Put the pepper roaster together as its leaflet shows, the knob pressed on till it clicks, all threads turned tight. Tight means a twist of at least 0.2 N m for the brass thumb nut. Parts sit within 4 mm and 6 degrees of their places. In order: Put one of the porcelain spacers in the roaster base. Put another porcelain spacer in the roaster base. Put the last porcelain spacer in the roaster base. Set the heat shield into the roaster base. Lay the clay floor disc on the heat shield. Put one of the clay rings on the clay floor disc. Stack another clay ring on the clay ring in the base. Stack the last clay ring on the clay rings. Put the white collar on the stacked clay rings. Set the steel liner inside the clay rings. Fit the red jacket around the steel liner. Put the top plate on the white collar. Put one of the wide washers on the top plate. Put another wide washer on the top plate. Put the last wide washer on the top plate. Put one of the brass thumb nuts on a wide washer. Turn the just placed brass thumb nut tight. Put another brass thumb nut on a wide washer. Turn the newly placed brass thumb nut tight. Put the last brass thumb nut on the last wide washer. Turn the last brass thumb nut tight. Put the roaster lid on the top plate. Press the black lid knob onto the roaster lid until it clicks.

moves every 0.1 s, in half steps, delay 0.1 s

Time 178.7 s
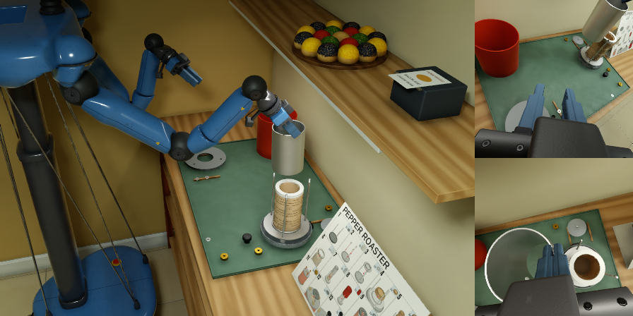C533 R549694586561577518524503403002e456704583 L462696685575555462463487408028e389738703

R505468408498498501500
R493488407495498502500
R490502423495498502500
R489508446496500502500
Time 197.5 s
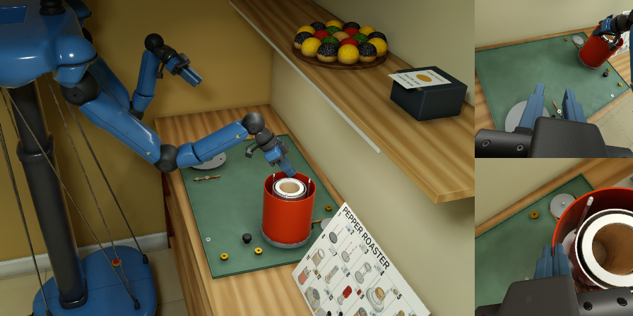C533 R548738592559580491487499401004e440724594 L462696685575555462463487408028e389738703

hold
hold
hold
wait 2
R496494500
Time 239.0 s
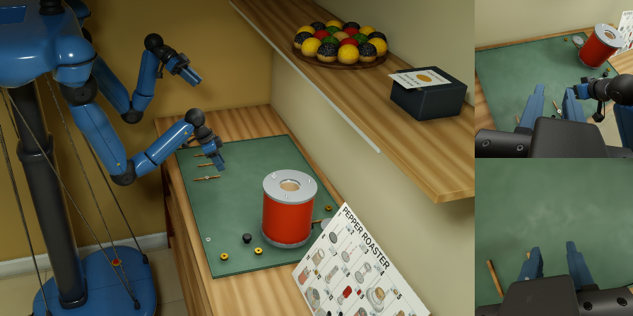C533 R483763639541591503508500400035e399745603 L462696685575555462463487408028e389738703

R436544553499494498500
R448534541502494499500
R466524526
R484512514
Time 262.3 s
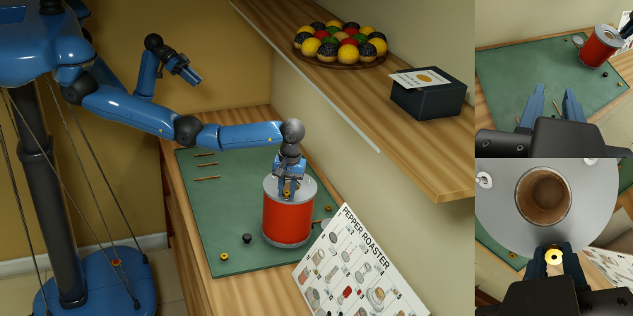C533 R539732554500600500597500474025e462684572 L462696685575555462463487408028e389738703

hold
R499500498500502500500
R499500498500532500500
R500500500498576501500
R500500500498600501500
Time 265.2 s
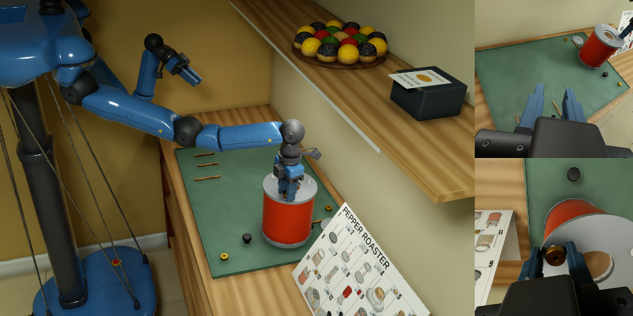C533 R539732554500600500445500584035e462685572 L462696685575555462463487408028e389738703

R498500501500390500500
R498500501500390500500
R500500500500390500500
R500498500500390500500
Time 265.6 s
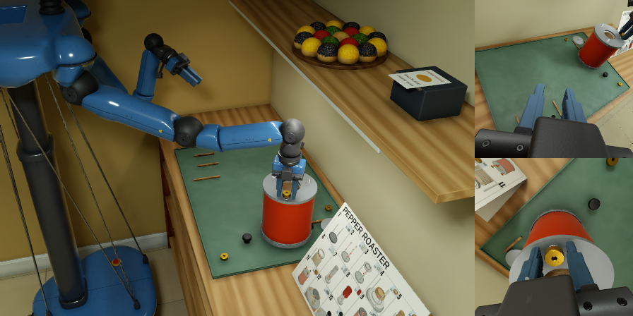C533 R539732554500600500401500515035e462685572 L462696685575555462463487408028e389738703

R500498500500392500500
R500500500500392500500
R498500501500390500500
R498498501500390500500
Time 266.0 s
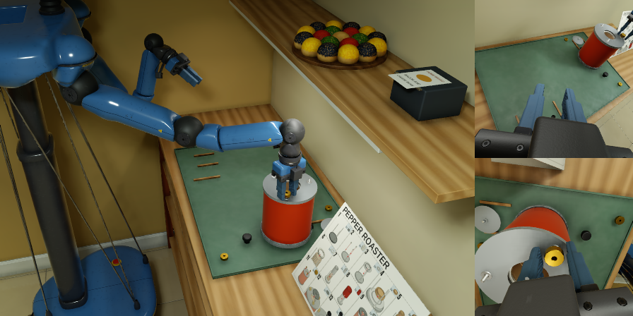C533 R539732554500600500422500437035e462685572 L462696685575555462463487408028e389738703

R500500500501390502500
R499500498501390502500
R499498498500392500500
R500498500500392500500
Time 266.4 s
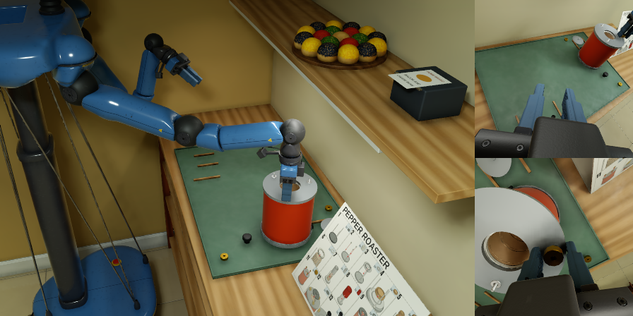C533 R539732554500600500495500400035e462684572 L462696685575555462463487408028e389738703

R498500501500390500500
R498498501502390499500
R500500500502392499500
R500500500500390500500
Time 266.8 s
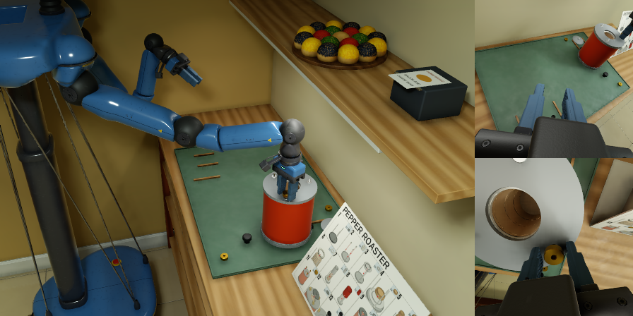C533 R539732554500600501571501430035e462685572 L462696685575555462463487408028e389738703

R500500500500390500500
R500498500500390500500
R500498500499392498500
R500498500499392498500
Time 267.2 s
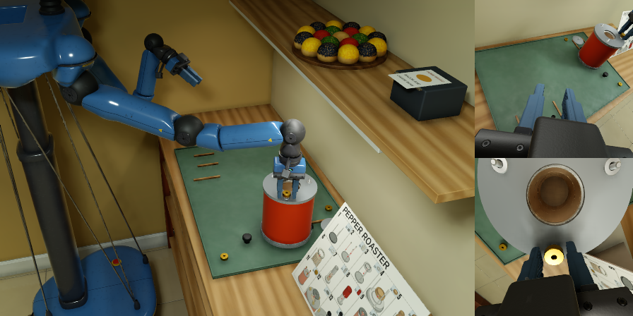C533 R539732554500600500600500506035e462684572 L462696685575555462463487408028e389738703

R498500501500390500479
R498500501500390500500
R500500500500392500500
R500498500500424500500
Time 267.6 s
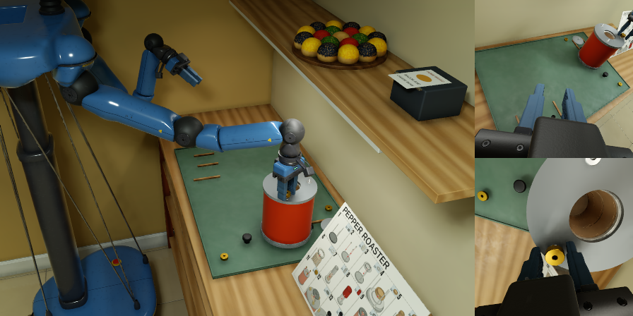C533 R539732554500600500563500578035e462685572 L462696685575555462463487408028e389738703

R500498500500468500500
hold
hold
hold
hold
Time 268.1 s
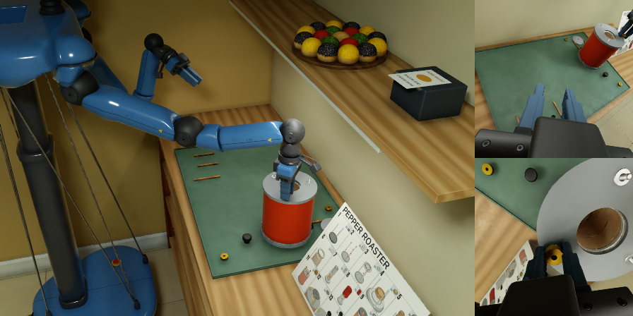C533 R539732554500600500542500591025e462685572 L462696686575555462463487408028e389738703

hold
hold
R497498497
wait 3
R497498497500546500500
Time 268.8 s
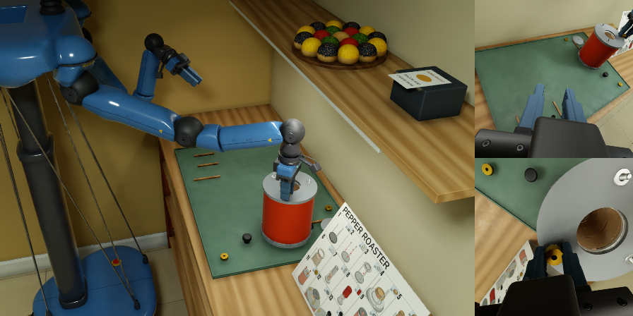C533 R539732554500600500542500591025e462685572 L462696686575555462463487408028e389738703

R497498497500594500500
R497498497500610500500
R497498497500610500500
R497498497500610500500
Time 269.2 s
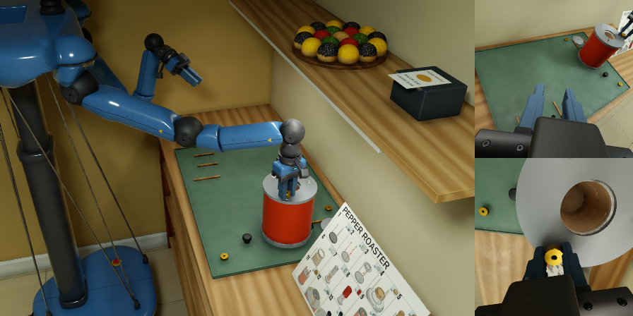C533 R539732554500600500589500546025e462685572 L462696686575555462463487408028e389738703

R497498497500612500500
R497496497500612500500
R497496497500610500500
R497496499500610500500
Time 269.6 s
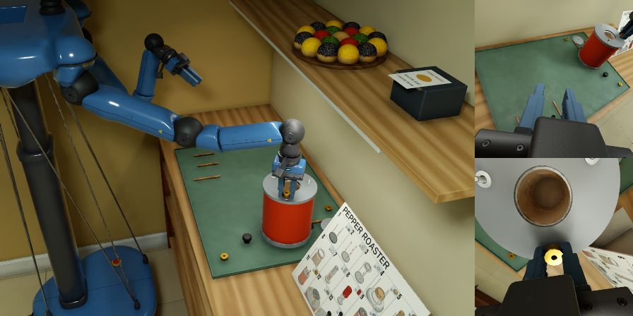C533 R539732554500600500594500465025e462685572 L462696686575555462463487408028e389738703

R499496498500612500500
R498496496500612500500
R498496496500610500500
R498496496500610500500
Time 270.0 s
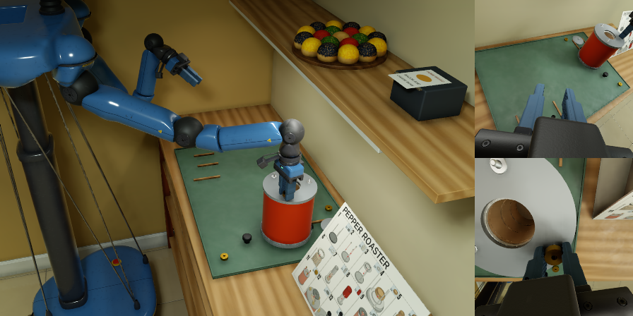C533 R539732554500600500536500407025e462685572 L462696686575555462463487408028e389738703

R498496496500610500500
R498496496500610500500
R498496496500610500500
R498496496500610500500
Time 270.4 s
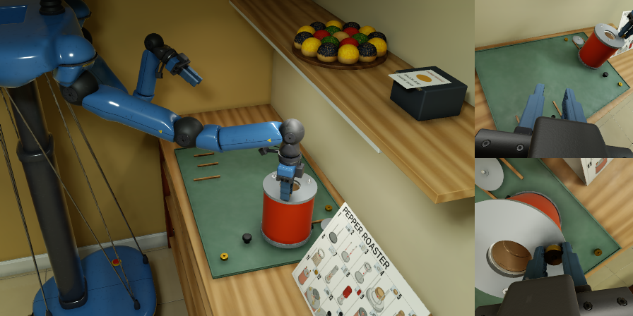C533 R539732554500600500455500411025e462686572 L462696686575555462463487408028e389738703

R498496496500612500500
R498496496500612500500
R498496495500610500500
R498496495500610500500
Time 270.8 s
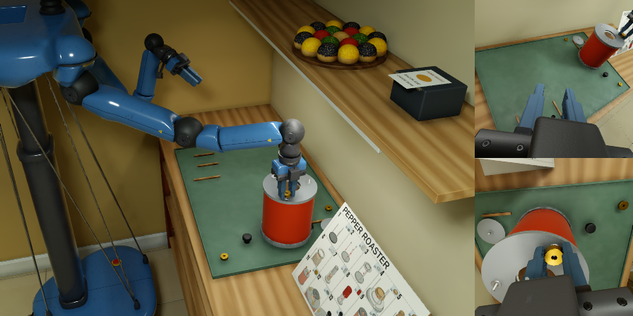C533 R539732555500600500404500474025e462685572 L462696686575555462463487408028e389738703

R498496495498610501500
R498496495498612501500
R498496495500610500500
R498496495500610500500
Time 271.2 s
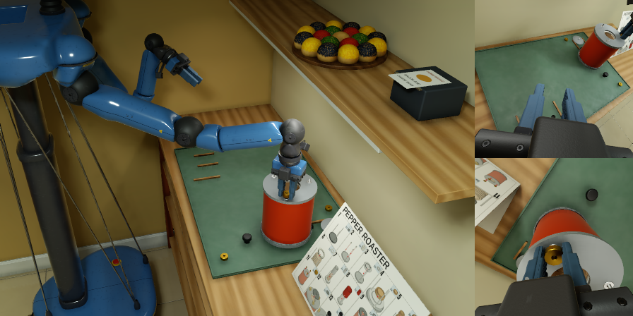C533 R539733555500600500416500554025e462685572 L462696686575555462463487408028e389738703

R496496495498612501510
R496496495498612501500
R496496495500596500500
R496496495500518500500
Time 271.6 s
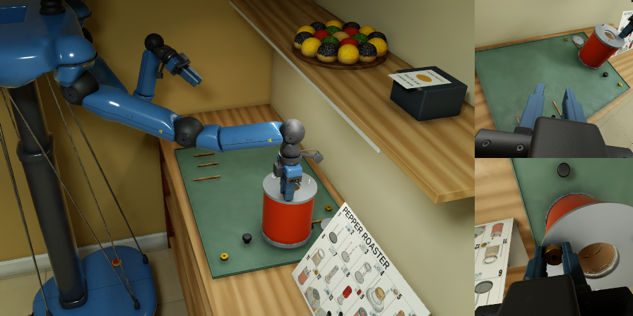C533 R539732554500600500482500598027e462685572 L462696686575555462463487408028e389738703

R497498499500434500500
R500500500500396500500
R501500502500390500500
R501500502500392500500
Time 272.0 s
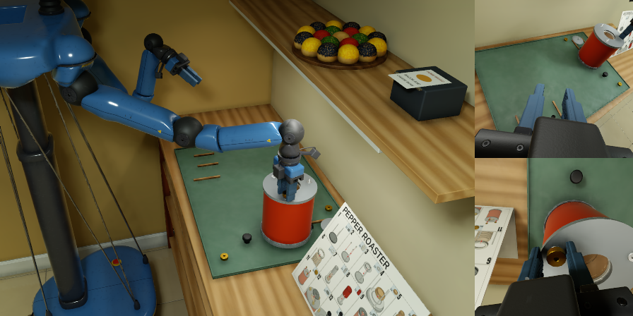C533 R539732554500600500440500580035e462685572 L462696685575555462463487408028e389738703

R498498501500390500500
R498498501500390500500
R500500500500392500500
R500500500500390500500
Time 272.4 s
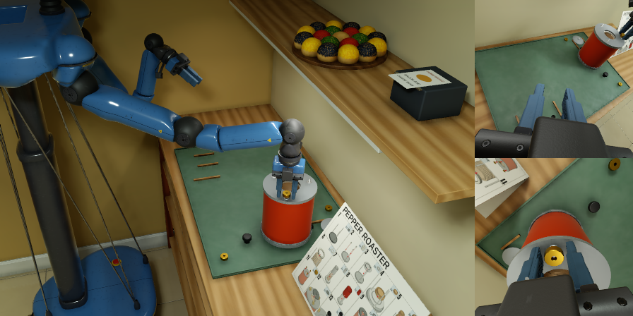C533 R539732554500600500400500509035e462685572 L462696685575555462463487408028e389738703

R500498500500390500500
R500498500500390500500
R500498500500392500500
R498500501500392500500
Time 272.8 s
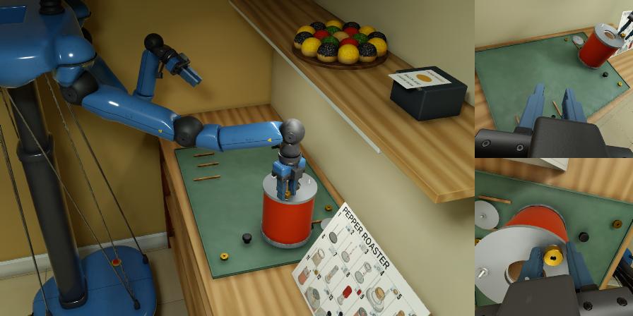C533 R539732554500600500427500432035e462685572 L462696685575555462463487408028e389738703

R497500499500390500500
R499498498500390500500
R500498500500390500500
R500500500500390500500
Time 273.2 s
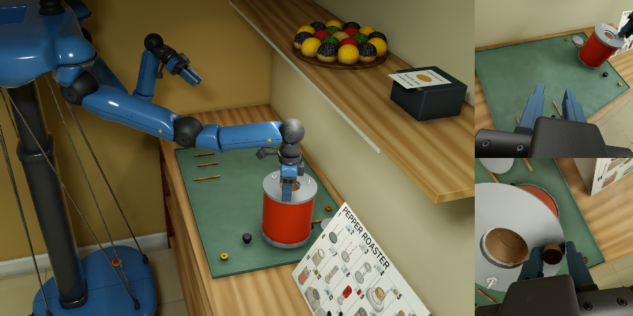C533 R539732554500600500501500400035e462685572 L462696685575555462463487408028e389738703

R498500501500390500500
R498500501500392500500
R500500500500392500500
R500500500500390500500
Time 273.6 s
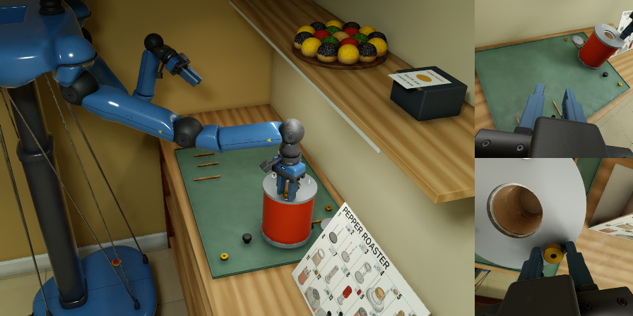C533 R539732554500600500575500434035e462685572 L462696685575555462463487408028e389738703

R500498500500390500500
R498498501500390500500
R500498500500392500500
R500500500500392500500
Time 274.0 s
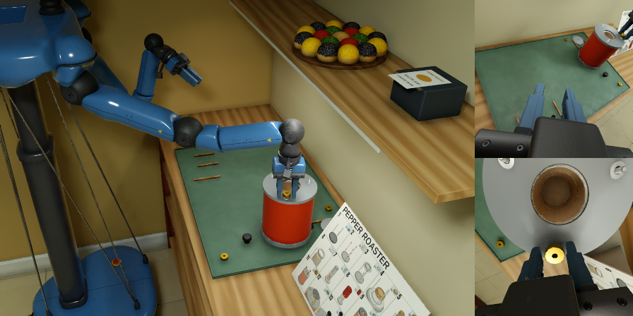C533 R539732554500600500599500512035e462685572 L462696685575555462463487408028e389738703

R500500500500390500479
R500500500500390500500
R500498500500398500500
R498498501500438500500
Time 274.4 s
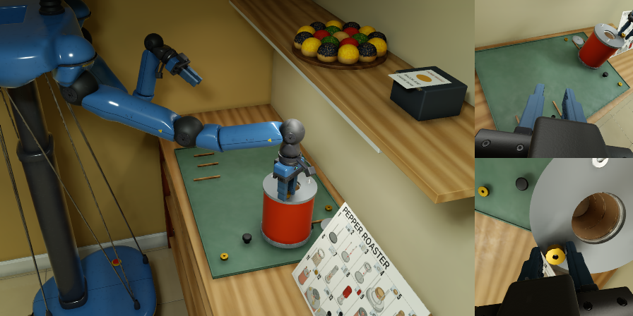C533 R539732554500600500558500581035e462685572 L462696685575555462463487408028e389738703

R498498501500478500500
hold
hold
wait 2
R497500497500548500500
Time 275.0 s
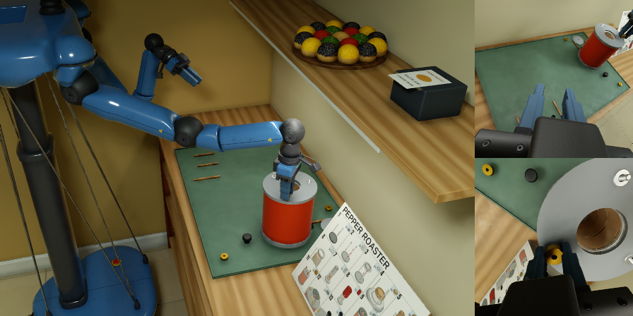C533 R539732554500600500542500591024e462685572 L462696686575555462463487408028e389738703

R497500497500594500500
R497498497500610500500
R497498497500612500500
R497498497500610500500
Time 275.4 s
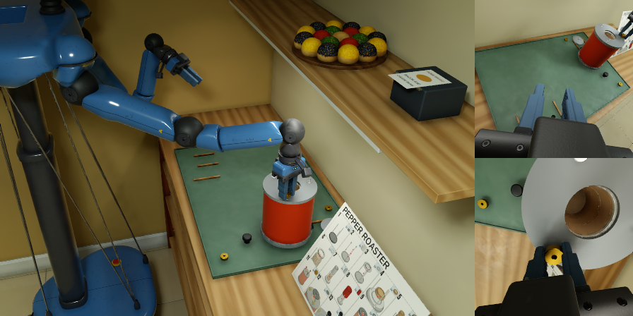C533 R539732554500600500584500555024e462685572 L462696686575555462463487408028e389738703

R497498497500610500500
R498498496500612500500
R498498496500612500500
R498498496500612500500
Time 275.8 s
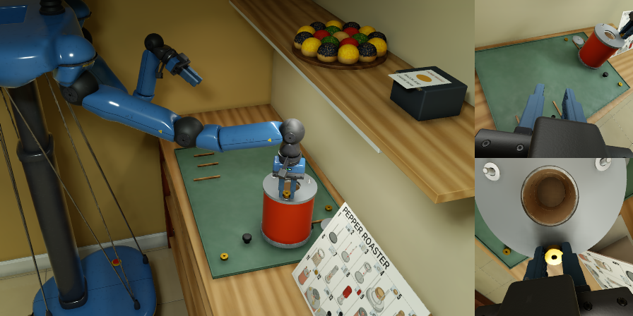C533 R539732554500600500597500475024e462685572 L462696686575555462463487408028e389738703

R498498496500612500500
R498498496500612500500
R498498496500612500500
R498498496500612500500
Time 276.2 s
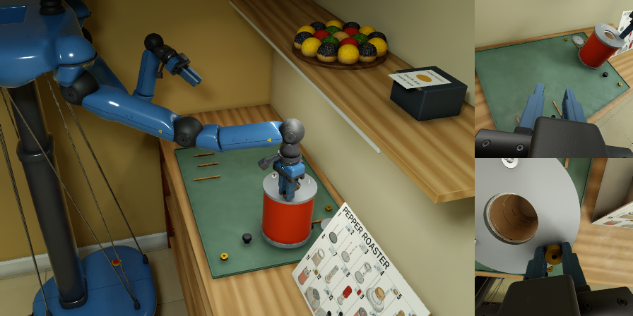C533 R539732554500600500546500411024e462685572 L462696686575555462463487408028e389738703

R498498496500612500500
R498498496500612500500
R498498496500612500500
R498498496500612500500
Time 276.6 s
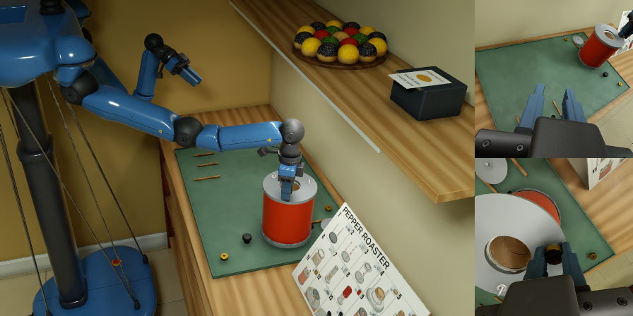C533 R539732554500600500465500406024e462685572 L462696686575555462463487408028e389738703

R498498496500612500500
R498498496500612500500
R498498496500612500500
R498498496500612500500
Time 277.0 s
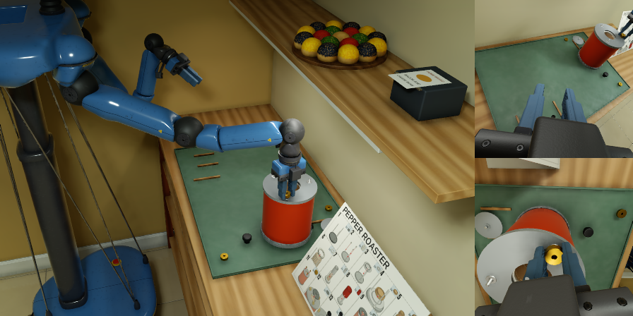C533 R539732554500600500407500463024e462685572 L462696686575555462463487408028e389738703

R498498496500610500500
R498498496500612500500
R498498496500612500500
R498498496500612500500
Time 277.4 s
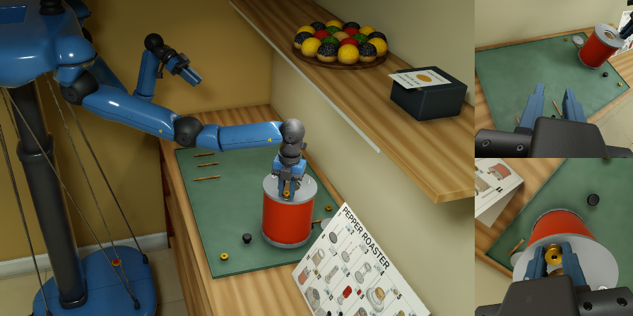C533 R539732554500600500410500544024e462685572 L462696686575555462463487408028e389738703

R498498496500612500511
R498498496500612500500
R497498497500596500500
R497498497500518500500
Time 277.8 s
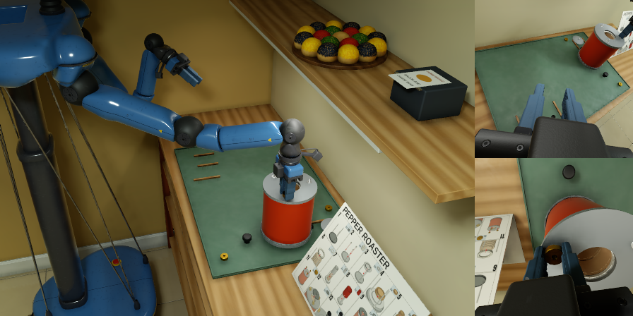C533 R539732554500600500473500596026e462685572 L462696686575555462463487408028e389738703

R499498498500436500500
R500498500500398500500
R501500502500390500500
R499500503500390500500
